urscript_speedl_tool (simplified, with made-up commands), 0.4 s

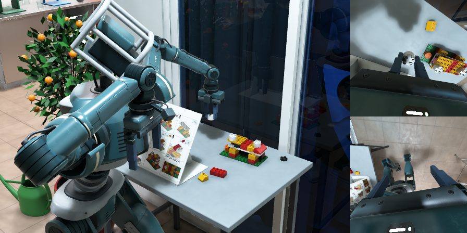R -90 552 1005, 0 100 0, -45 0 -89, 110. L 144 840 1884, 0 100 0, 86 0 -51, 30. Base. Camera 988, -1 41 91, 100 3 0

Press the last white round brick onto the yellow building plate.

right: speedl(in_tool([0.000, 0.000, 0.000, 0.00, 0.00, 0.00]), a=5)
right: rq_move(0)
left: speedl(in_tool([0.001, 0.000, -0.001, 0.00, 0.00, -0.02]), a=5)
left: rq_move(254)
set_base([0.147, -0.039, -0.279])
